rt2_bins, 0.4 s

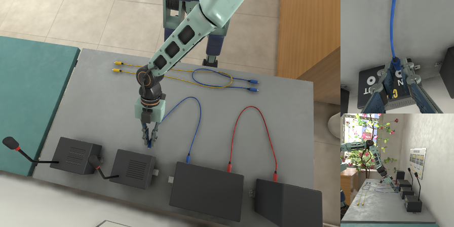R 684 -75 55, 62 1 -78, 0 100 1, 14. Base. Camera 750 66 761, -26 -11 -96, -21 98 -6

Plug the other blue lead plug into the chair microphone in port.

0 144 126 129 128 128 128 255 128 128 128
